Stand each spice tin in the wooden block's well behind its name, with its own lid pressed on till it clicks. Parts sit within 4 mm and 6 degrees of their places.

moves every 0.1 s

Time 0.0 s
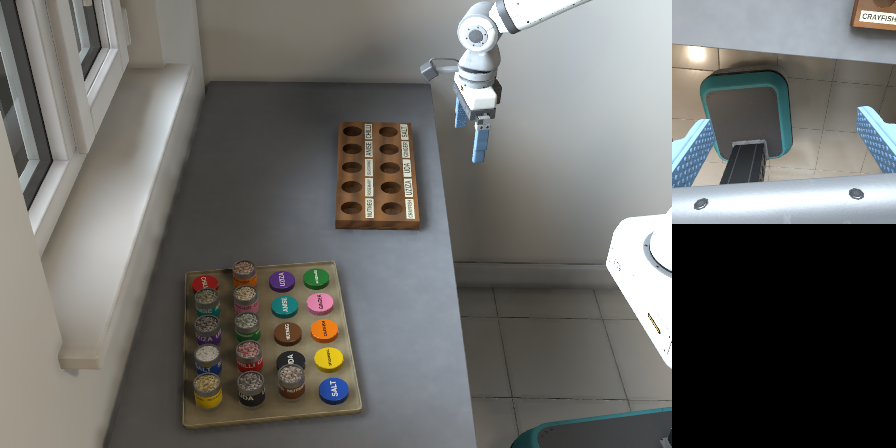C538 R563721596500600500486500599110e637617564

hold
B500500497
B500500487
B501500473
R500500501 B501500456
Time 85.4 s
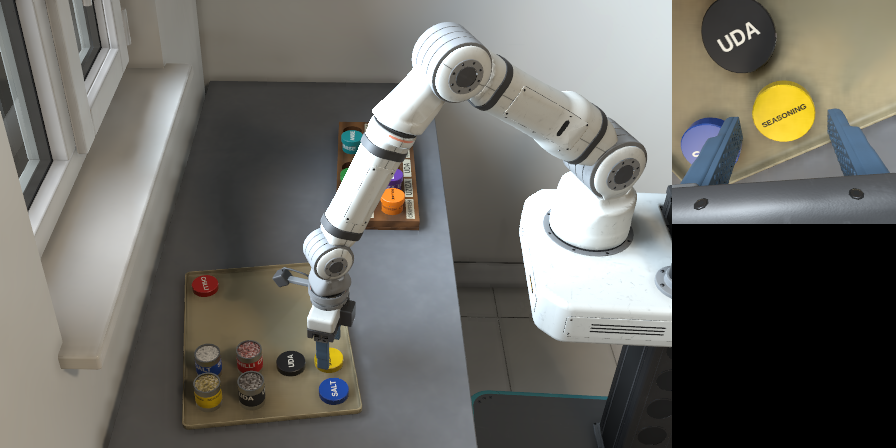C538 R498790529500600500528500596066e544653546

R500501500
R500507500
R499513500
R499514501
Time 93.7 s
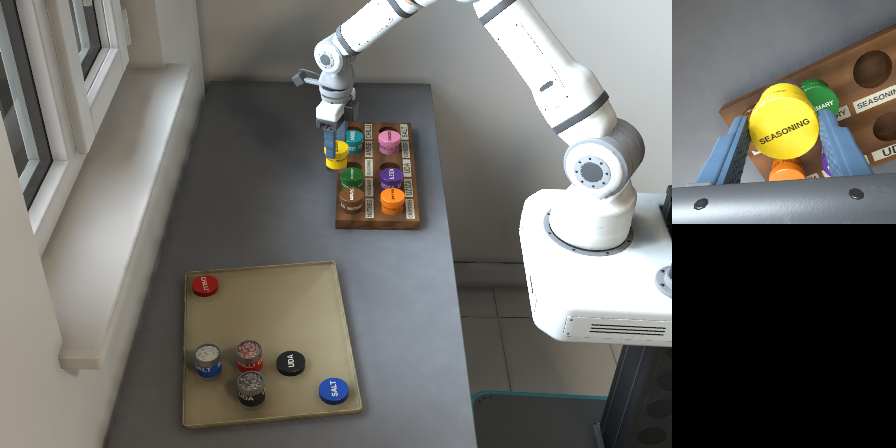C538 R502763657500600500539500592052e560644616

R520510553
R519514549500501500500
R515519538500501500500
R509521525
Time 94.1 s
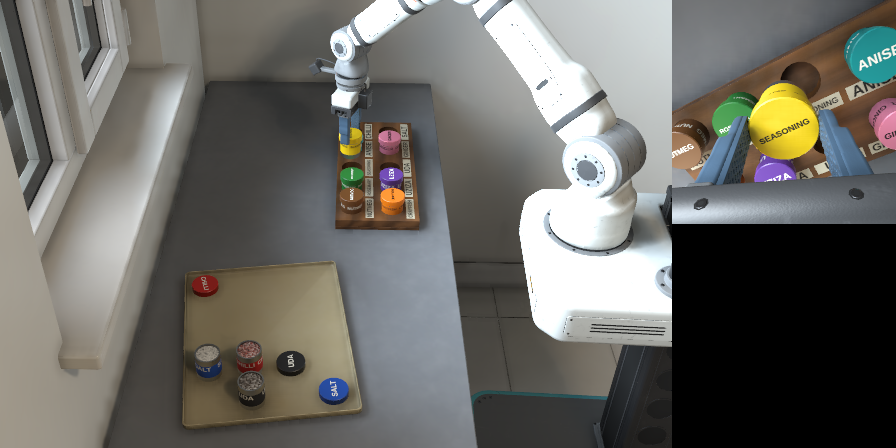C538 R510768677500600499541501591052e562651628

R504518513501501500500
R502512505
R501505501
R500501500
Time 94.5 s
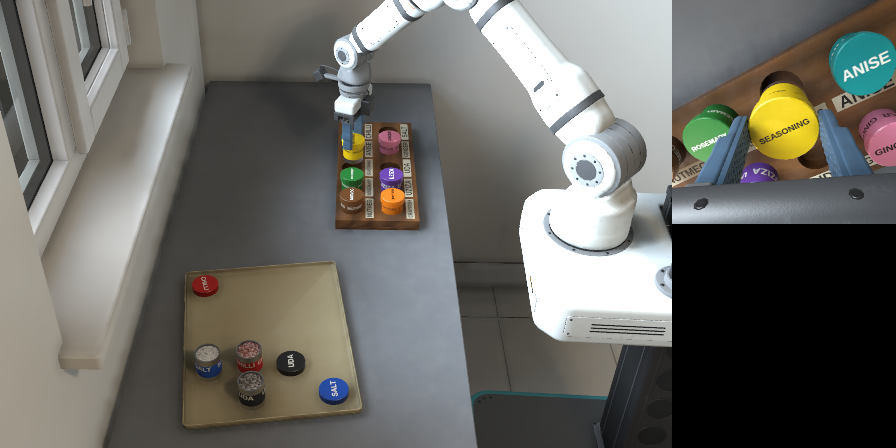C538 R511774681500600500542500591052e562655631

hold
hold
R499506500
R498512500
R499514500
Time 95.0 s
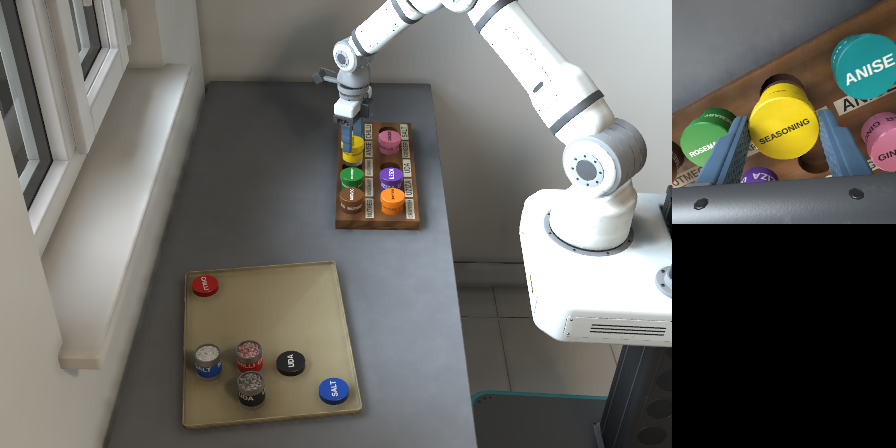C538 R510777681500600500542500591052e561657632

R500512499
R501511499
R500512500
R500511500
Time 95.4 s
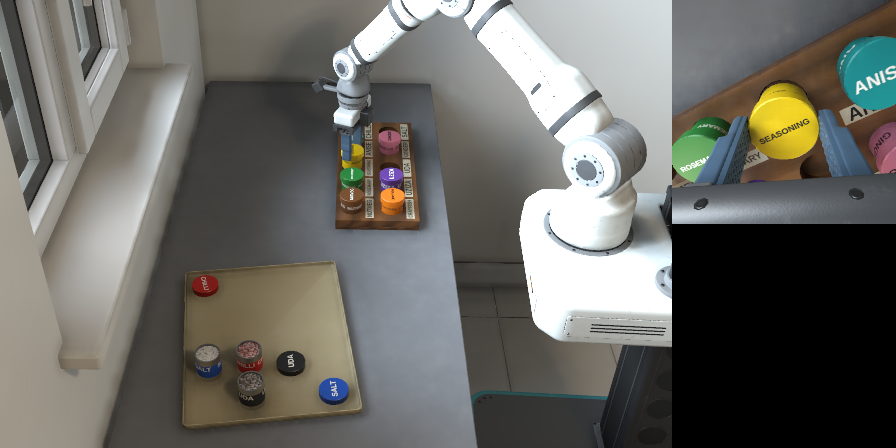C538 R510782681500600500542500591052e559660633

R500508500
R500504500
hold
R500500500
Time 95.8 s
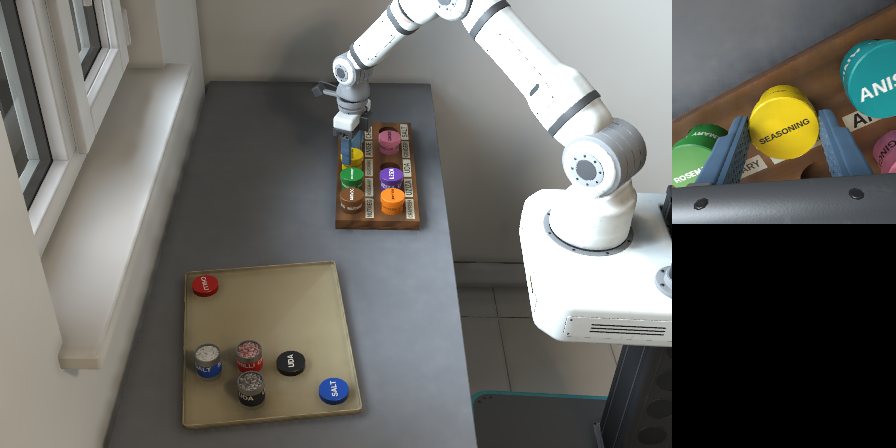C538 R510784681500600500542500591052e558661634

hold
R501500500500500500514
hold
R500499500
hold
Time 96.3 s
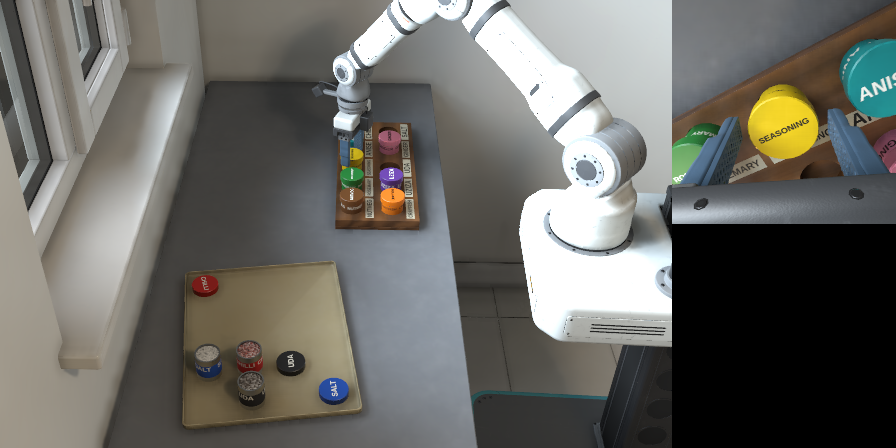C538 R510784681500600500542500591066e559661634

hold
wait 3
R500488499
R498476496
R491473487
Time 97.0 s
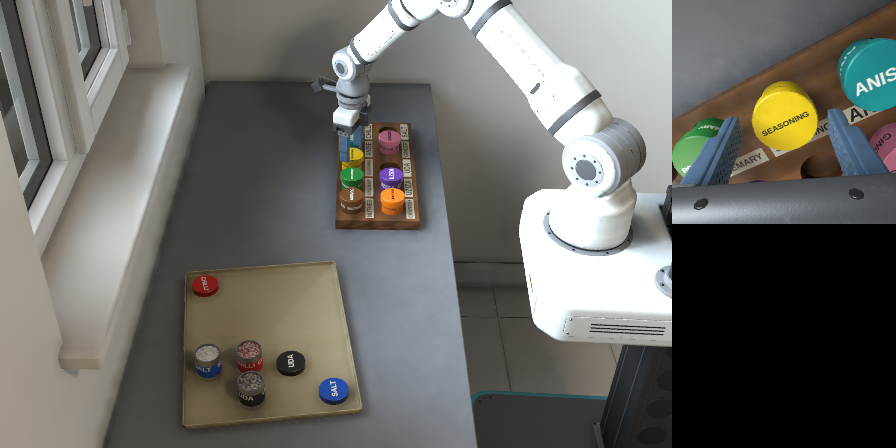C538 R510780680500600500542500591066e560658632

R483479476
R473489465
R468496457500501499500
R465499453
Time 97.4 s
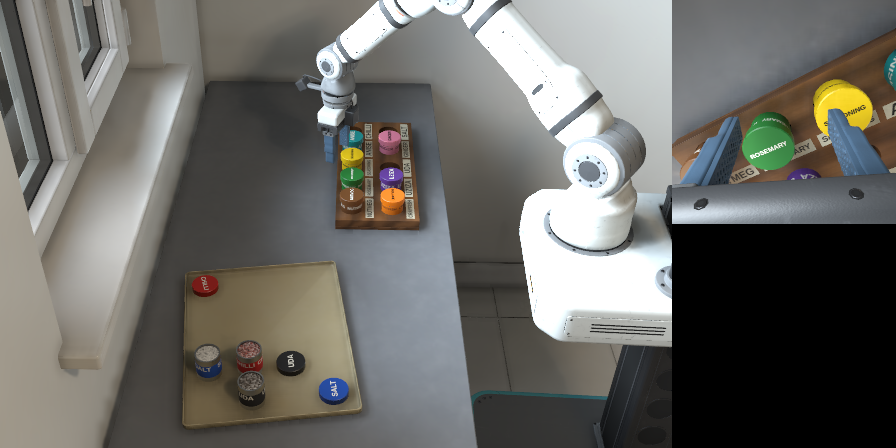C538 R500774667500600500542500591066e555655624

R464500453
R465500453499501501500
R465500453
R465500453
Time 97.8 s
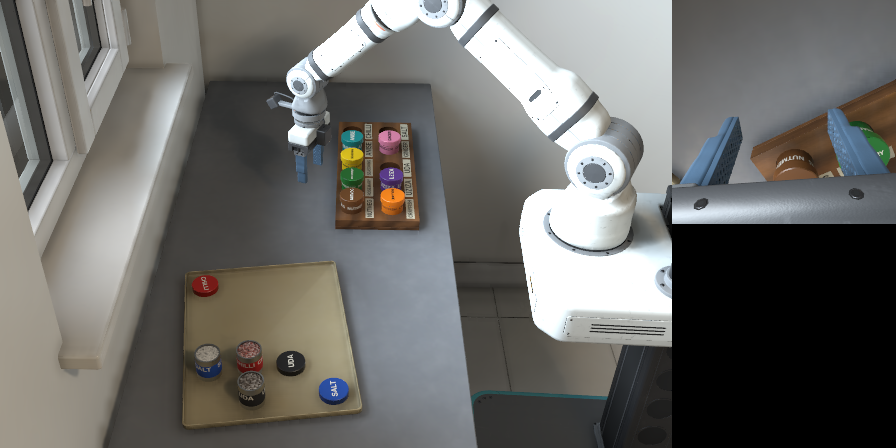C538 R485774647500600500543500590066e548656613

R465500453500501500500
R465500453
R465500453
R465500453
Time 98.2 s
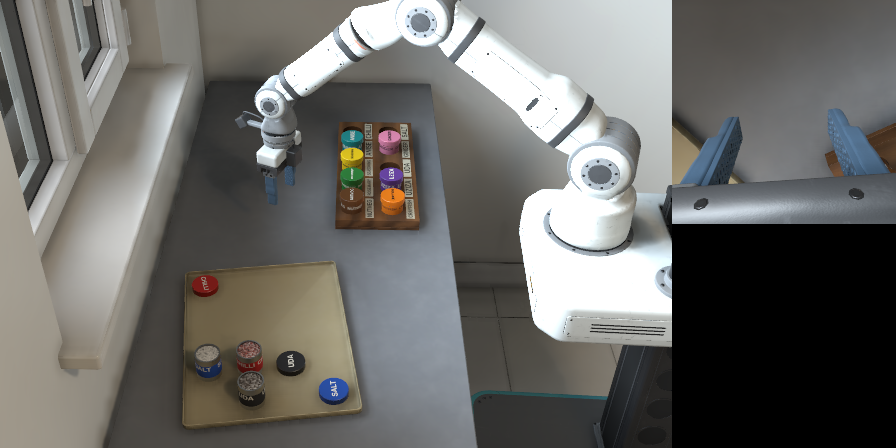C538 R472774630500600500544500590066e540659602

R465500453500501500500
R465500453
R465501453
R465502453
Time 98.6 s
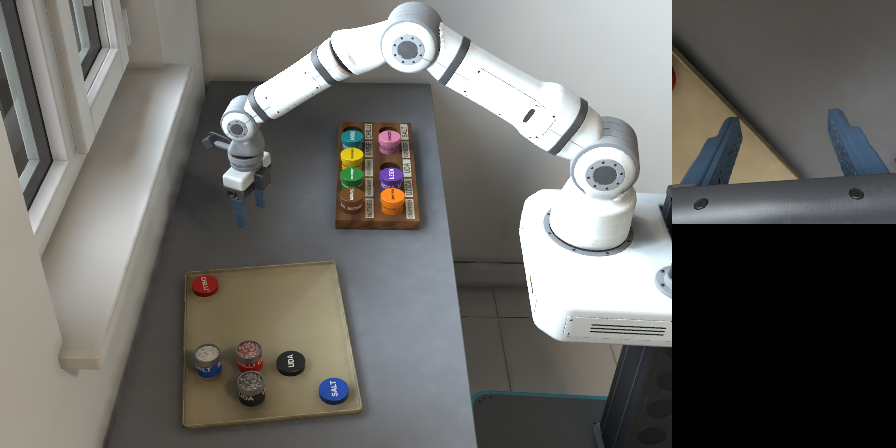C538 R457774610501600500545499589066e532667592

R465505454500501501500
R466510454
R468516456
R473524463
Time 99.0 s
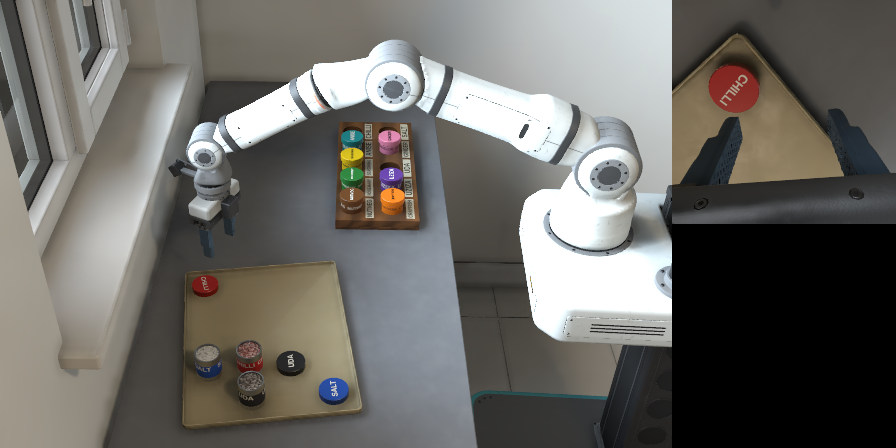C538 R443777590501600500546499589066e525681581

R479529473499501501500
R488527484
R495521493
R498512498
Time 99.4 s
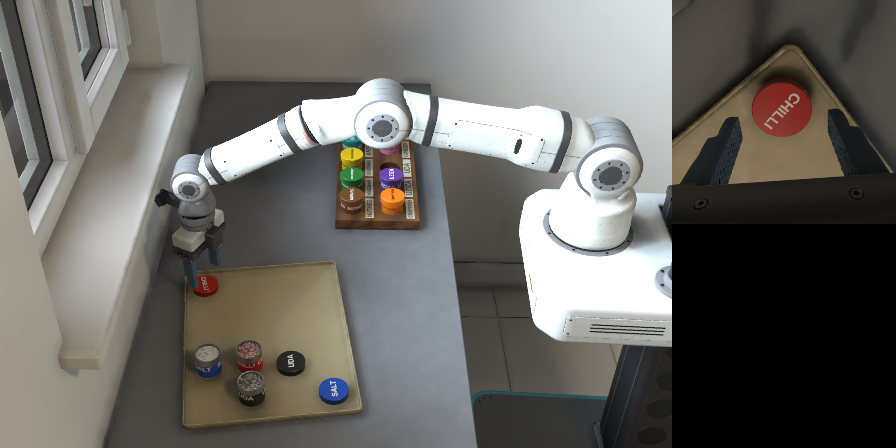C538 R435788580500600500547500588066e521694577

R499506500500500500500
R500501500
hold
hold
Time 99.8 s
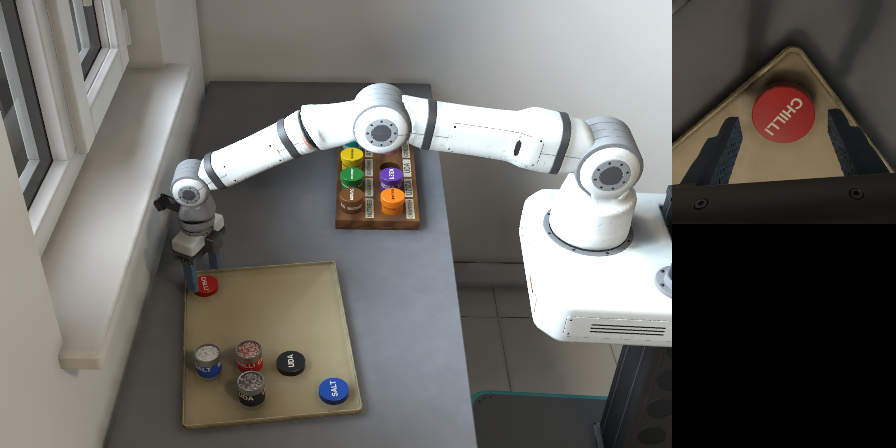C538 R435790580500600500547500588066e521696577

hold
R500507501
R500514501
R500515501
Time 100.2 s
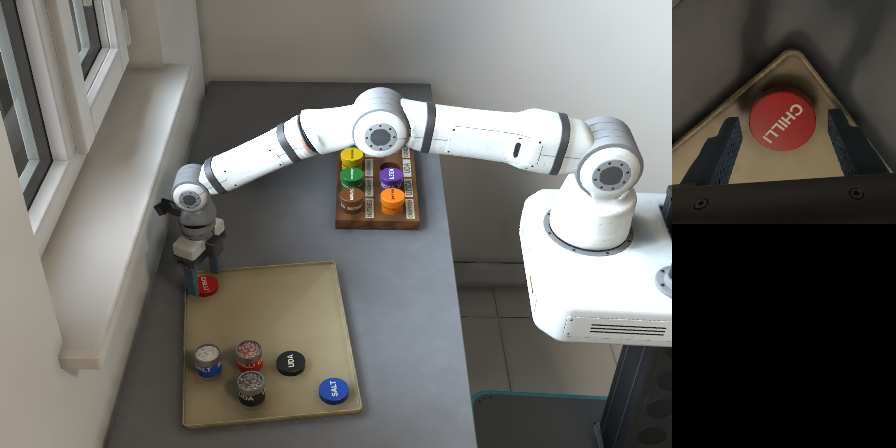C538 R435793580500600500547500588066e520698577

R499510500500500500460
R500506500500500500460
R500507500500500500460
R500507499499500500460
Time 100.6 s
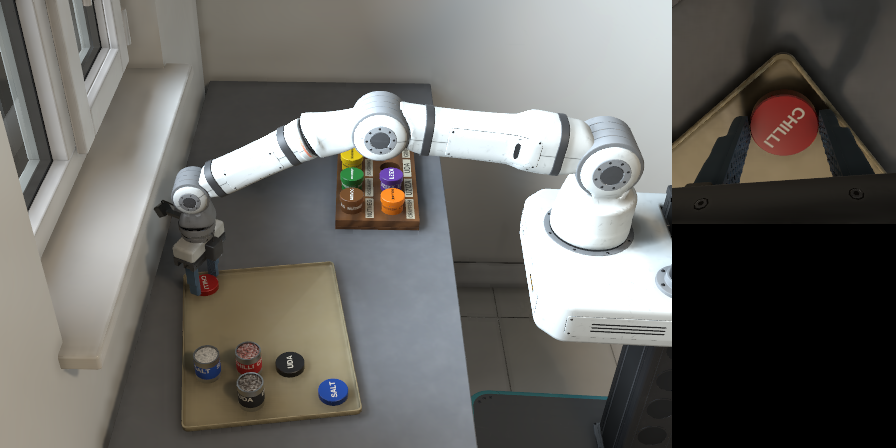C538 R435795581500600501547499588053e520700577

R500507498499500500460
R500507498499500500490
R500507498499500500490
R500507498499500500490
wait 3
R500503499498500500514
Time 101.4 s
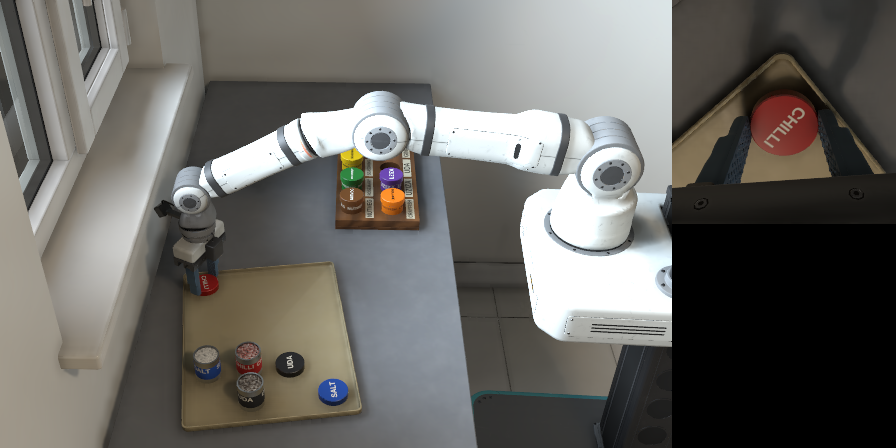C538 R435795581500600501547499588052e520700577

R501500499
R501500500499500500500
R501500501
hold
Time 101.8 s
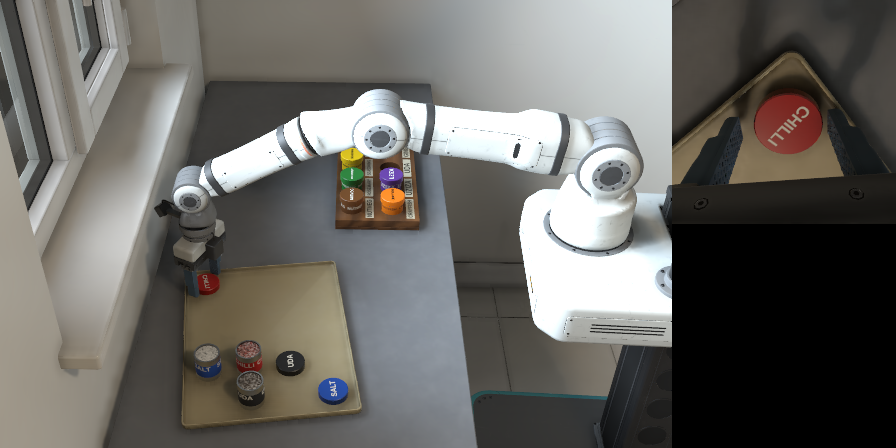C538 R435794581500600500547500588066e520699578

hold
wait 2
R500487500
R500472500
R500463500
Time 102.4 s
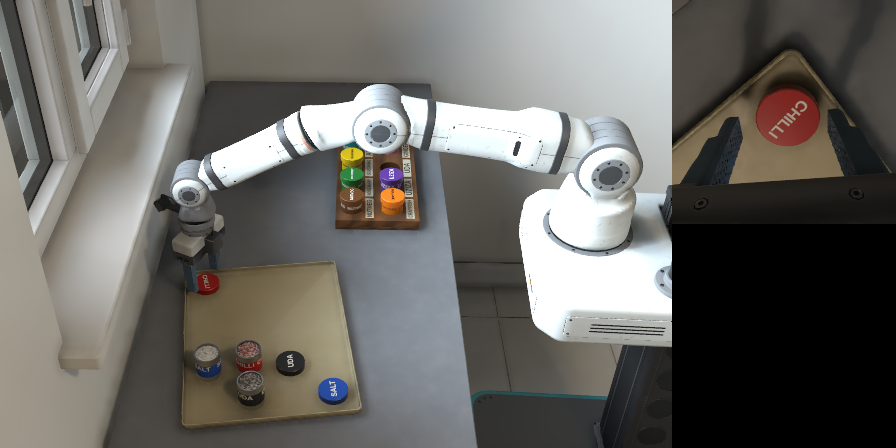C538 R435789581500600500547500588066e521695578

R500467500
R500480500
R500492500
hold
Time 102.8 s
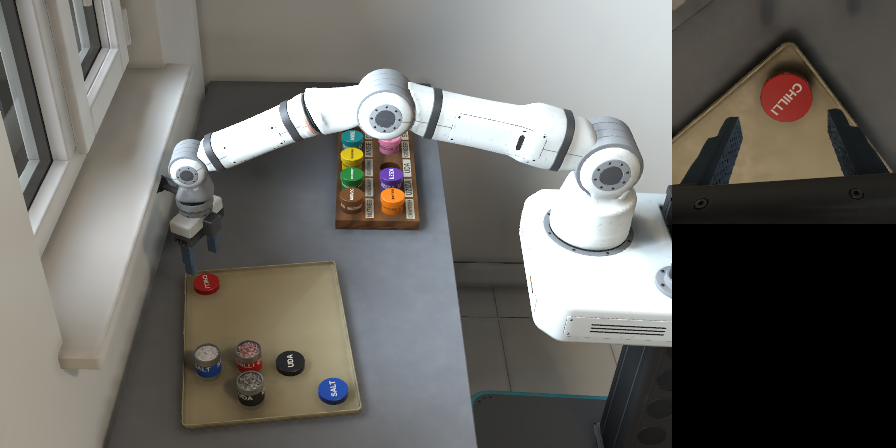C538 R435780581500600500547500588066e522689578

hold
R501506501500502500495
R502512502500503500500
R501518502500505500500
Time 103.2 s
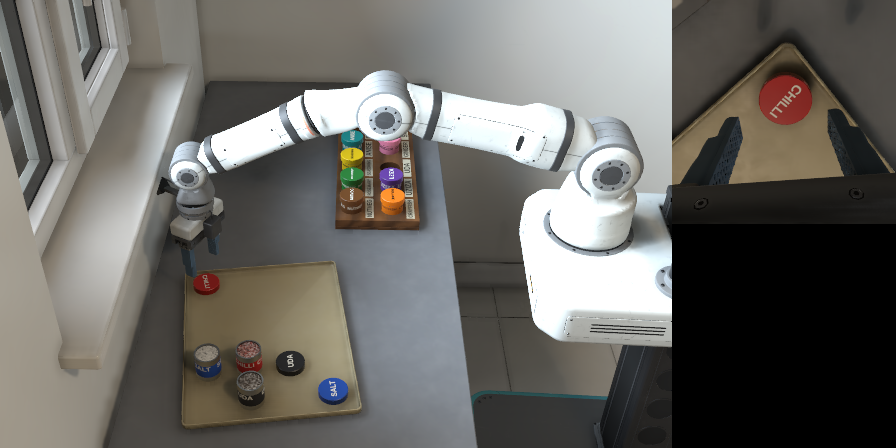C538 R435782581500600500549500587066e522691578

R501520501500507500500
R501517501500508500500
R500512501500506500500
R500507500500504500500
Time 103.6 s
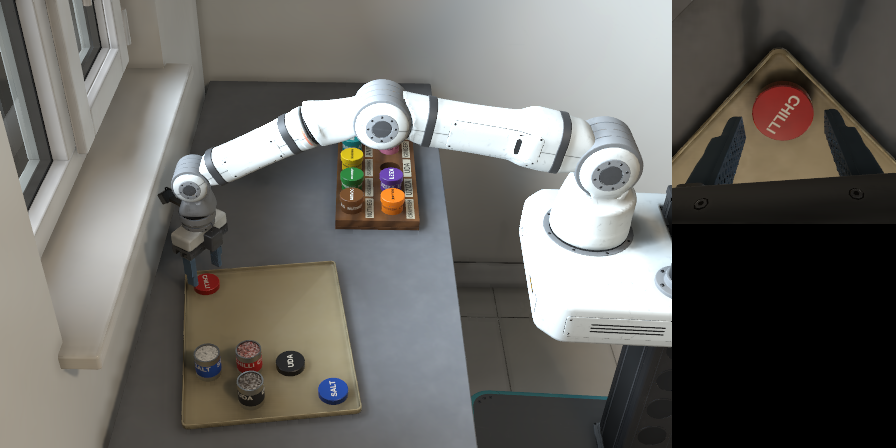C538 R435789582500600500557500582061e521695578

R500505500
R500508500
R500512500
R500512500
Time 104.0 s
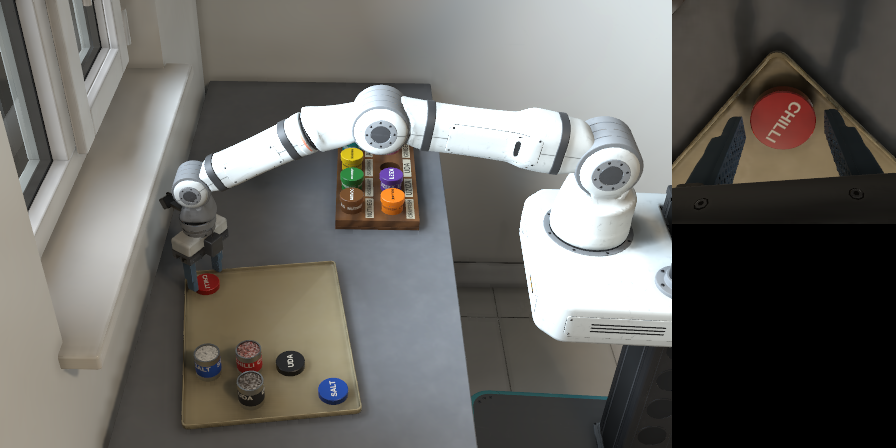C538 R435793582500600500559500581061e520698578

R500509500500500500460
R501506500500500500460
R501507500500500500460
R500507499499500500460
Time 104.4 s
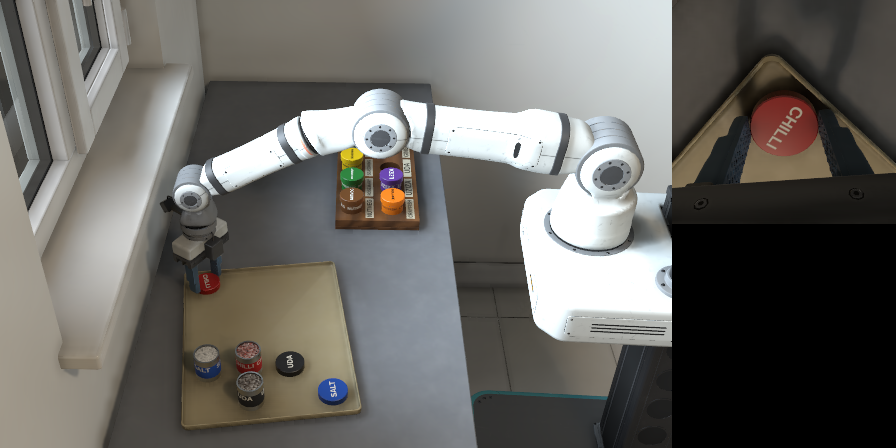C538 R435795582500600501559499581052e520699578

R500506498499500500490
R500506498499500500490
R500507498499500500490
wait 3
R500497498
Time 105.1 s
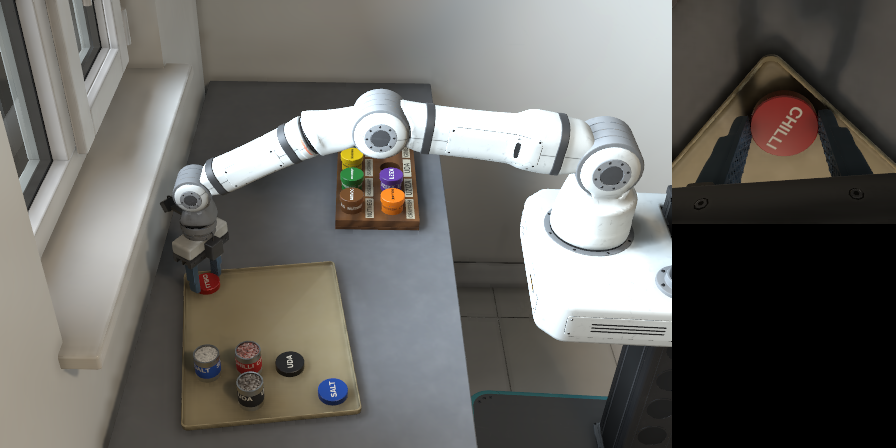C538 R435795582500600500559500581052e520699578

R501488498
R503480497
R505478496
R504486496
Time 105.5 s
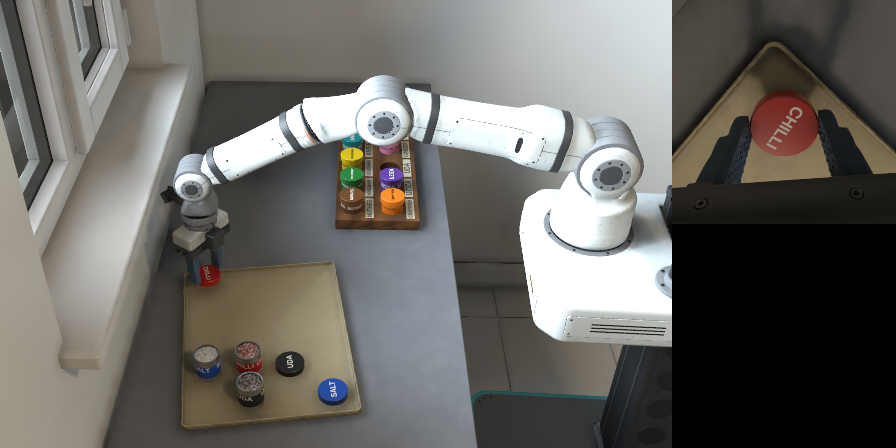C538 R436788581500600500559500581052e521693578

hold
hold
hold
R502489495
R506479488
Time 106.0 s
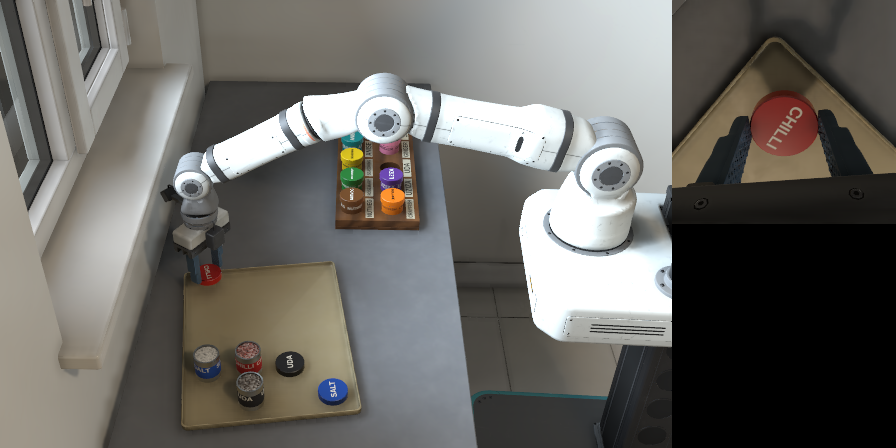C538 R437787580500600500559500581052e522690577

R513474472
R519478459
R523483450
R525489448
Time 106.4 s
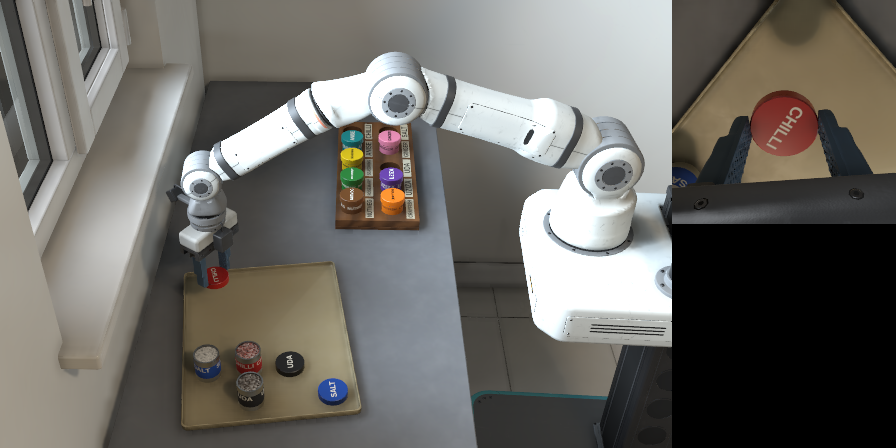C538 R444777564500600500559500581052e527676569

R525494448
R525497447
R525499447500500500500
R524499449
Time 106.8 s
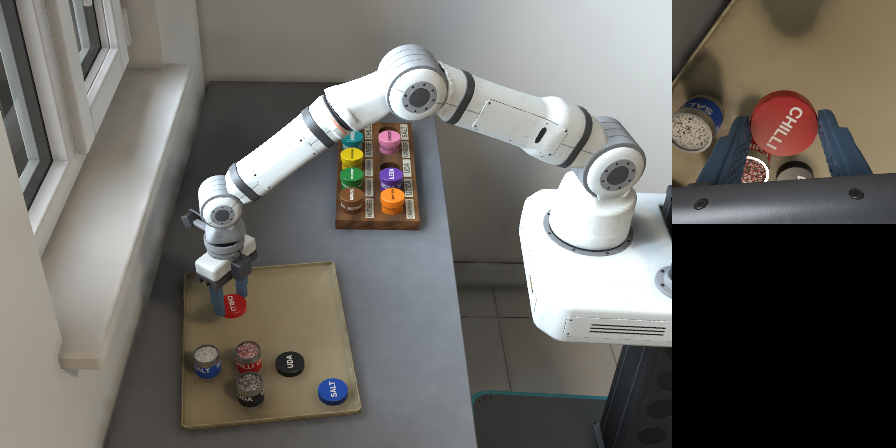C538 R454775542500600500559500581052e532668557

R520499456
R516499465
R511500476
R507500485
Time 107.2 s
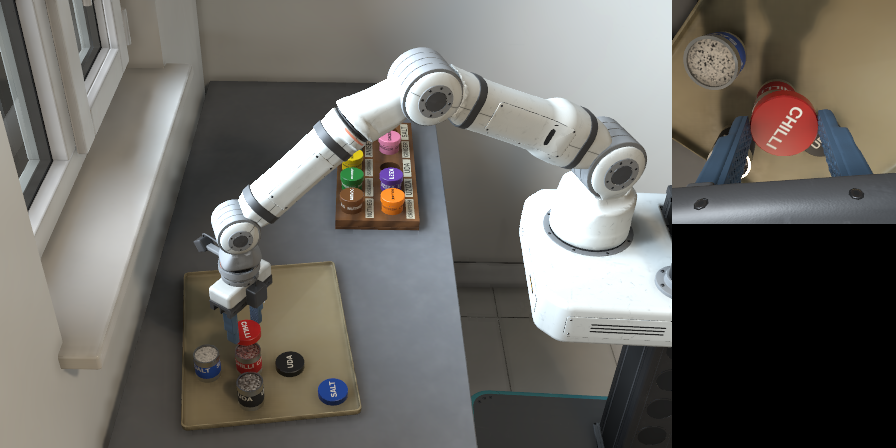C538 R461775528500600500559500581052e535665549

R504500493
hold
hold
hold
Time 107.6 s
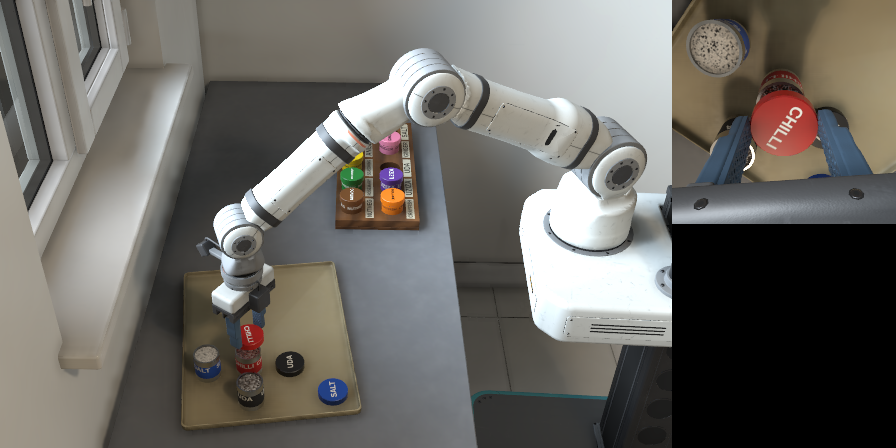C538 R462775525500600500559500581052e536665548

R498507500
R497515500
R498517500
R499514500
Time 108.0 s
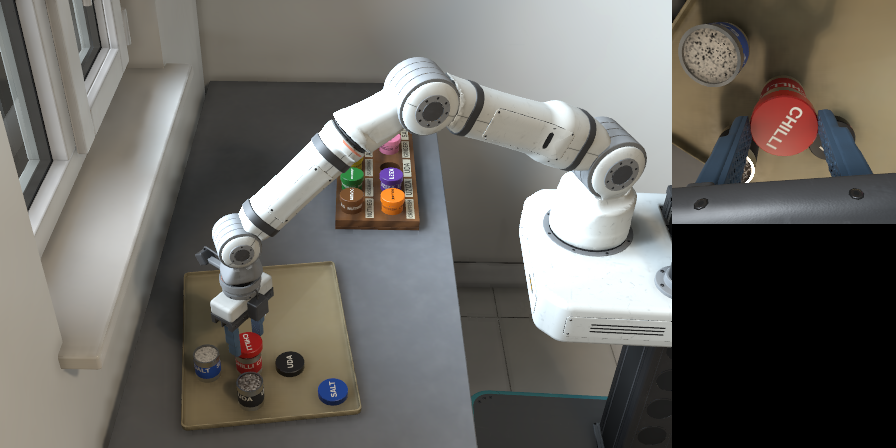C538 R461781525500600500559500581052e534668548

R500509500
R500508500
R500508500
R500507500
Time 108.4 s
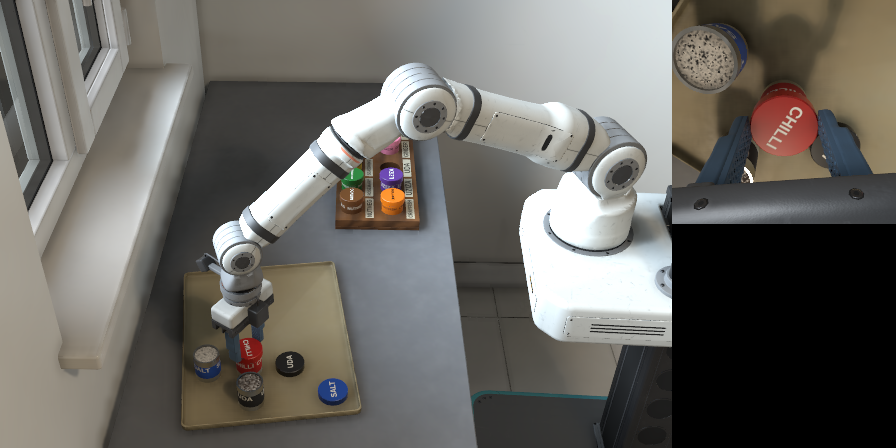C538 R461784525500600500559500581052e533671547

R500506500
R501507500
R501508500
hold
hold
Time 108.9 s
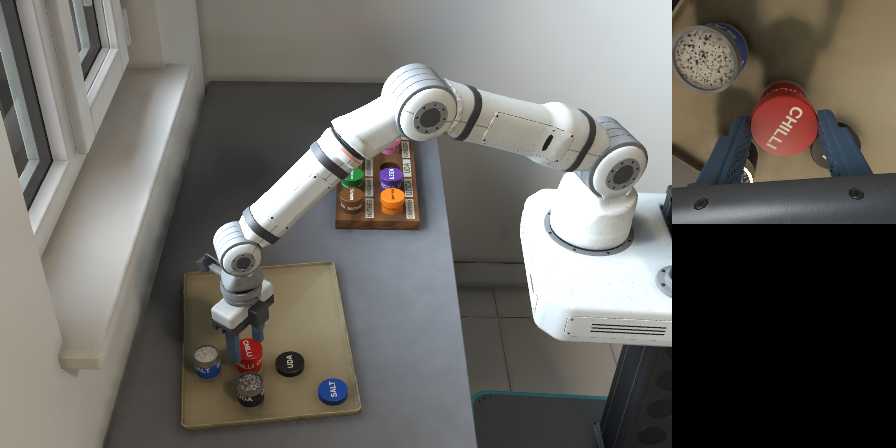C538 R461784525500600500559500581052e533671547

R501494502
R502481506
R504466517
R508460529
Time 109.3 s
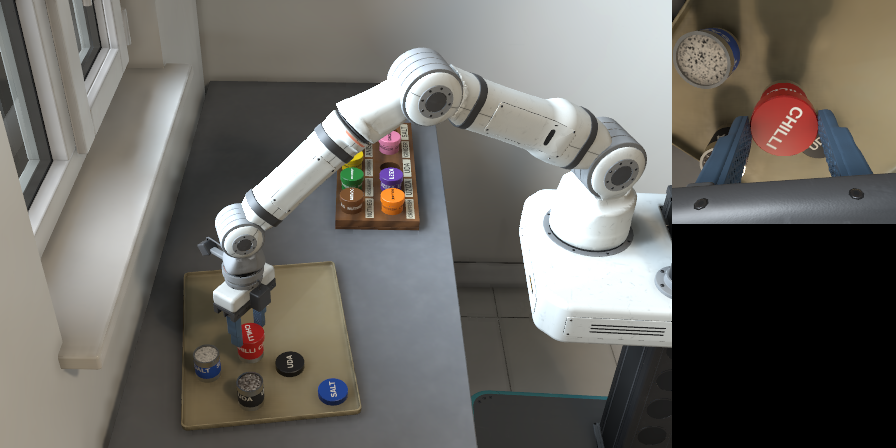C538 R462775529500600500559500581052e535665549

R510465542500501500500
R512474549
R514483554500501499500
R515489556500501499500
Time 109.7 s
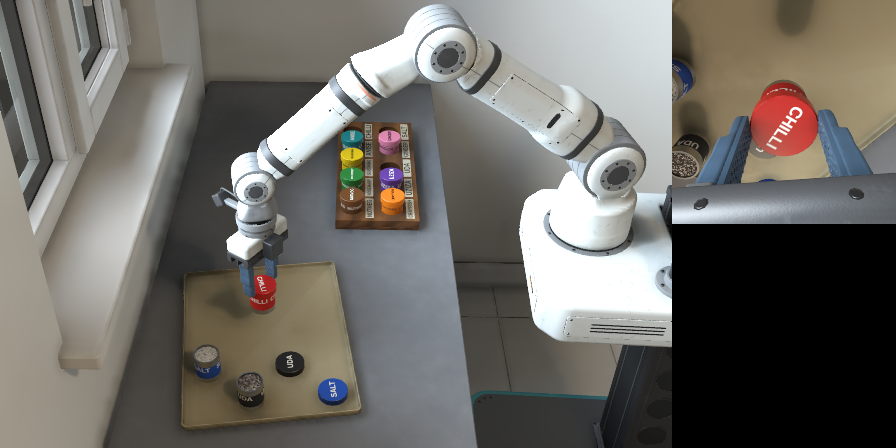C538 R468765550500600499560501580052e541652560

R515494557501502500500
R515497556
R515498556500501500500
R515499557500501499500
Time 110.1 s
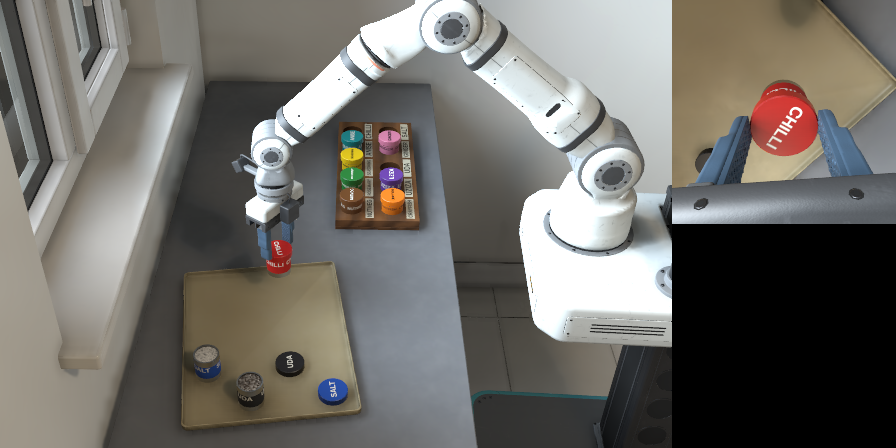C538 R474764574500600499561501579052e545646573

R515499557
R515500557501501500500
R514500557
R515500557500502500500
